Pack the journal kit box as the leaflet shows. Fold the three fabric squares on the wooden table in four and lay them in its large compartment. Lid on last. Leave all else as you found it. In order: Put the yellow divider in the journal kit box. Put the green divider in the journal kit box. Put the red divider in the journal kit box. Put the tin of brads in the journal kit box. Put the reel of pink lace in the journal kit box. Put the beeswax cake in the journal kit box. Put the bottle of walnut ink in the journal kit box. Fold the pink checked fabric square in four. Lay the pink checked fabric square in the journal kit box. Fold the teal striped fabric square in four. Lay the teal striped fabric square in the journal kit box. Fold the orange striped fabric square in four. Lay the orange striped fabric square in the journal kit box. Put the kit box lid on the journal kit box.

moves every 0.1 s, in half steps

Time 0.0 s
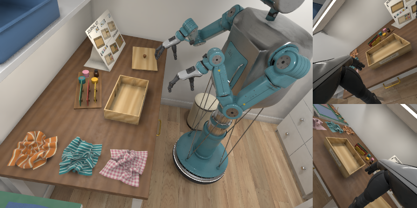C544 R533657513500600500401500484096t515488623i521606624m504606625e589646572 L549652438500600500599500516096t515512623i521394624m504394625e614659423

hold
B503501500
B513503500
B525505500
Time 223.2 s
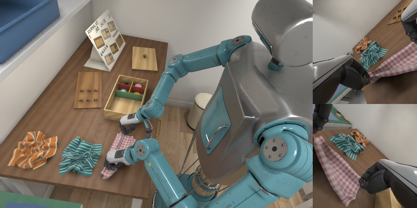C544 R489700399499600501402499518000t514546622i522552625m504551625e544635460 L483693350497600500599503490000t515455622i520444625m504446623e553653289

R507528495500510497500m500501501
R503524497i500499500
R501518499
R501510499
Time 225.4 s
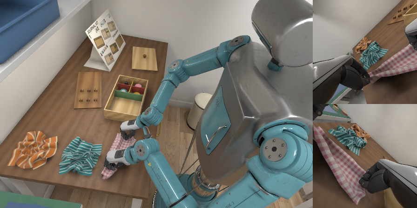C544 R489709398499600500403500524000t513548621i522551625m504551625e546639456 L483693350497600500599503490000t515455622i520444625m504446623e553653289

hold
Rt504518492i496486493m501492496
R500500500
hold
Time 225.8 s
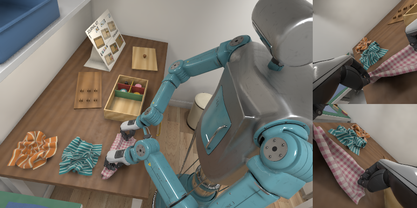C544 R490710398500600500403500524000t515550621i525545623m505551625e546640456 L483693350497600500599503490000t515455622i520444625m504446623e553653289

R500502500i495492496
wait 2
R500504500i495491495
R496504502
R490502502
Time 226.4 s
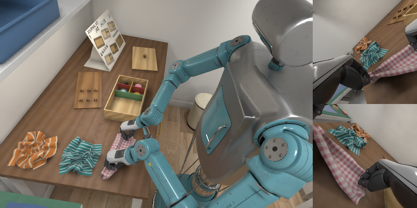C544 R489710399499600500403500524000t515551621i524546623m505551625e546640456 L483693350497600500599503490000t515455622i520444625m504446623e553653289

R487502502i496490495
R489504503
R489504503
R489502503i495492496
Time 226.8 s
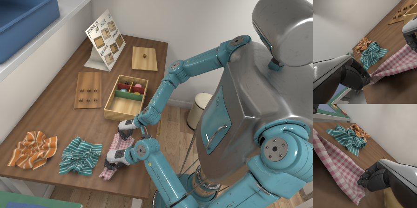C544 R487710399499600500403500524000t515551621i525545623m505551625e545639455 L483693350497600500599503490000t515455622i520444625m504446623e553653289

R487502505
R487504505
R489504503i495491495
R489504503i496490495
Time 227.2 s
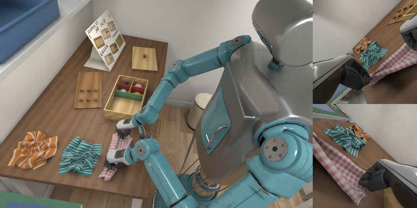C544 R484710400499600500403500524000t513550621i520547624m505551625e544639455 L483693350497600500599503490000t515455622i520444625m504446623e553653289

R487504505i497489494
R489504503
hold
R497502503i496493496
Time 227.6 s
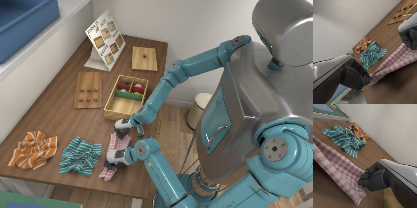C544 R483710400500600500403500524000t515551621i524544623m505551625e544639454 L483693350497600500599503490000t515455622i520444625m504446623e553653289

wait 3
Ri496492496
R499498501
R500494503
R500488503
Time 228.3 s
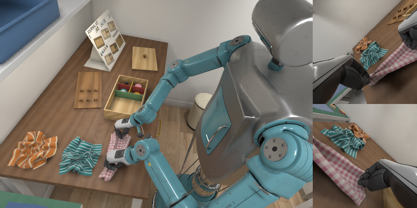C544 R483709400500600500403500524000t515552621i524545623m505551625e544638454 L483693350497600500599503490000t515455622i520444625m504446623e553653289

R500484500501500499500
R501480499
R506480497t502505496i496498498m499498497
R510482498t500486502i497512502m499511501
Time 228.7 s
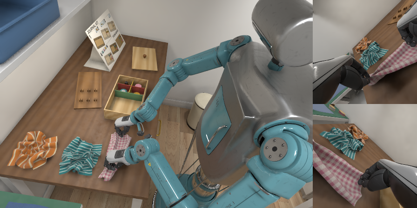C544 R483705400500600500403500524000t515552621i523546623m505552625e543637456 L483693350497600500599503490000t515455622i520444625m504446623e553653289

R515486498t500473503i500523503m499517501
R520488496t500471504m500513501
R521490495i502519503m500511500
R518492495t500491500i499507500
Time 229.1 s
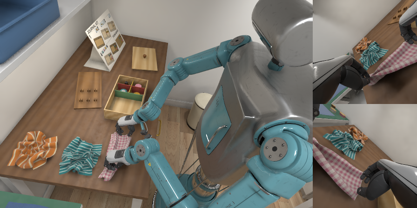C544 R487702399500600500403500524027t514525624i523568626m504567626e544637457 L483693350497600500599503490000t515455622i520444625m504446623e553653289

R515494495
R513494495t501499500
R508496497
R504498498t501500501i499500500
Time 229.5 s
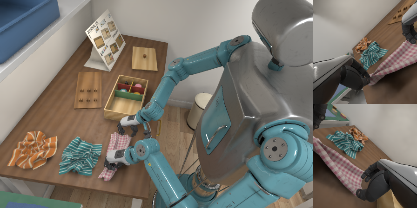C544 R489701399500600500403500524033t514523624i522571626m504571626e545638458 L483693350497600500599503490000t515455622i520444625m504446623e553653289

hold
hold
hold
R500500500
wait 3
R501500499
R503502497
R504504496500500503500
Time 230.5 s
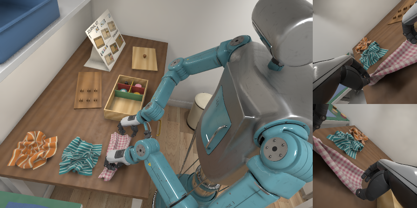C544 R490701398500600500403500524033t515523624i521571626m504571626e545638458 L483693350497600500599503490000t515455622i520444625m504446623e553653289

R505506494502502504500
R507508493500502506500
R505508491500502506500
R505508491502502504500
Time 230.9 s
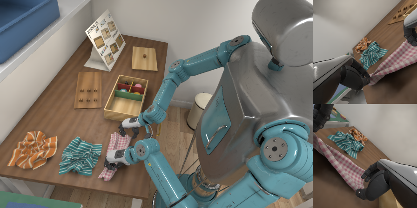C544 R491703397496600501403496525033t515523624i521571626m504571626e546640456 L483693350497600500599503490000t515455622i520444625m504446623e553653289

R505508494502502504500e498502493
R505510494502502504500
R504510496
R503510497500500503500
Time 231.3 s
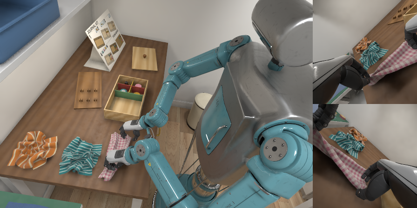C544 R492705395494600502404494526033t515523624i521571626m504571626e546640454 L483693350497600500599503490000t515455622i520444625m504446623e553653289

R501510499
R501512499500500500500
R500514500
R500512500
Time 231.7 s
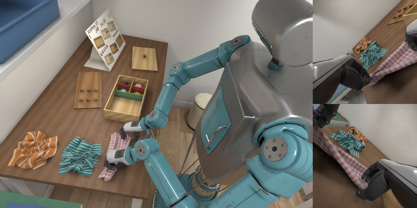C544 R492707395493600502404493526033t515523624i521571626m504571626e547641454 L483693350497600500599503490000t515455622i520444625m504446623e553653289

R500512500
R500510500
R500508500
R500506500
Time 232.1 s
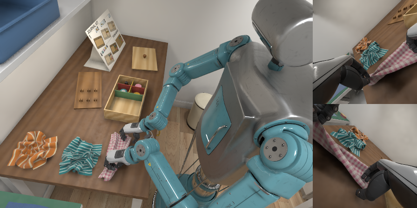C544 R492709395493600502404493526033t515523624i521571626m504571626e547642453 L483693350497600500599503490000t515455622i520444625m504446623e553653289

hold
R500500500
hold
Rt501500500
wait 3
R500502500
R500504500
hold
R500506500
hold
hold
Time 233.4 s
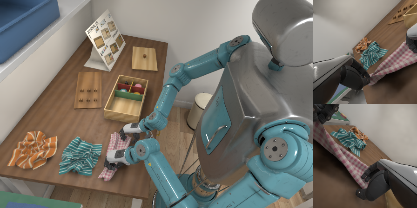C544 R492709395494600502404493526033t515523624i521571626m504571626e547642453 L483693350497600500599503490000t515455622i520444625m504446623e553653289

R499506501i500498500m500499500
R496506502t501506499i500495499m500497499
R496506502t501513498i500491498m500495499
R493506502t502522494i500487496m500493498
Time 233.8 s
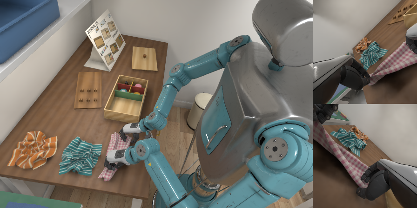C544 R491710395494600502404494526021t515530623i521564624m504567625e547642453 L483693350497600500599503490000t515455622i520444625m504446623e553653289

R493504502t502519495i500489497m500494498
R493502502t502518494i499489497m500493498
R494502503i499491498m500494499
R494504503t501511496i499491497m500495499
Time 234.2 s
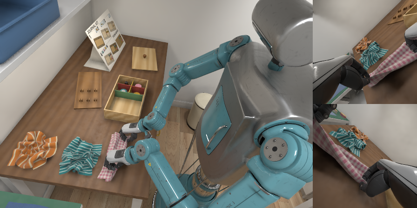C544 R490710396493600502404493526000t517543620i520557623m504559623e547642452 L483693351497600500599503490000t515455622i520444625m504446623e553653289

R494506503t501511496i500490497m500495500
R492506503t501512495i500489496
Rt501513495m500496500
R497506503t501514494i499488496m500496499
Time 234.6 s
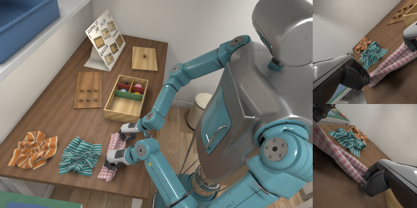C544 R489710396493600502404493526000t517543621i521556623m504555623e547642452 L483693351497600500599503490000t515455622i520444625m504446623e553653289

Rt501515494
Ri499487495
Rt501516494i500487495m501497499
Ri500486495m501496499
hold
Rt501517493
Ri499485494m500495498
R500508503
hold
Rt502518492
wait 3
Rm500495498
hold
Ri501484494
hold
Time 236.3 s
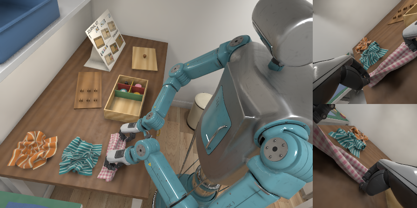C544 R489710396493600501404493526000t516542622i520556625m504554623e546642452 L483693351497600500599503490000t515455622i520444625m504446623e553653289

hold
Rt501519491
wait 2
R500504503
R500500503m500496498 L497498500
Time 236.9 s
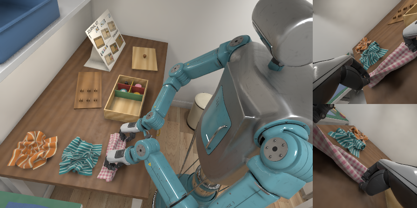C544 R488710396493600502404493526000t517542622i522555625m504553623e546642452 L483693351497600500599503490000t515455622i520444625m504446623e553653289

R499488504501496499500i498484493 L497496500
R496476504500494500500 L497494500500500503500
R493466507500494500500 L497494500
R493458507500492500500t502519492 L496494499500500503500
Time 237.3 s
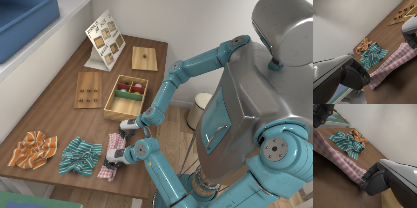C544 R488704397493600502403493522000t516542622i519555625m504552623e546640455 L482692351495600500599505490000t515455622i520444625m504446623e553653289

R489454506500490500500 L493490499
R486454506501492499500 L490486502500500503500
R483454506500492500500t502520492m501496499e484472518 L487484502502500504500
R481456507499492501500 L483480501500500506500
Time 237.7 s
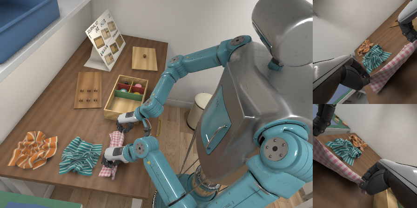C544 R484694398493600501401493515000t516543623i519556625m504553623e543635459 L480689351493600501599507490000t515455622i520444625m504446623e551652289

R478458507500494503500t502520491i500483493m501495498 L480476501500500506500
R475458507500496506500i500482493 L476474503500500506500
R473460506502498507500 L472470501500500506500
R471462506502498507500 L470468500500500506500
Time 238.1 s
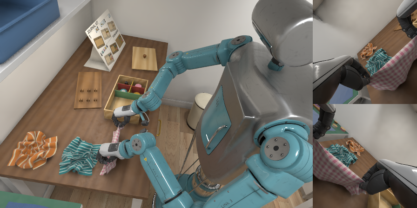C544 R479685399489599502401489512000t515543623i518556626m504552623e541631461 L474683352488599501599512490000t515455622i520444625m504446623e548650290

R471462506502496507500t503521490i501482492m500494498 L470468500502500507500
R472464507500496506500 L472470501502500507500
R475470507500498506500 L476474503500500506500
R480476504e489484503 L480480501499500504500
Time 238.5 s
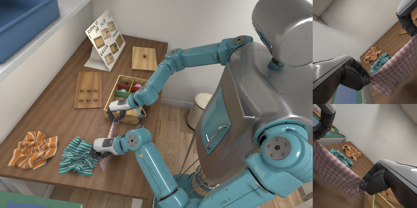C544 R473678400485599502402485510000t515542623i516556625m504552624e539628462 L469677352484599502598516490000t515455622i520444625m504446623e545649292

R486484504500500503500i504481492e492486503 L487486499
R490490502 L492490500500498503500
hold
Rt501522490 L500500500
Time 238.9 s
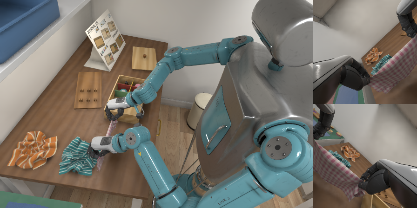C544 R471676401484599502402484510000t518542623i523555626m504550623e538626462 L467675352483598502598517491000t515455622i520444625m504446623e544648293

hold
hold
hold
Rm501496498
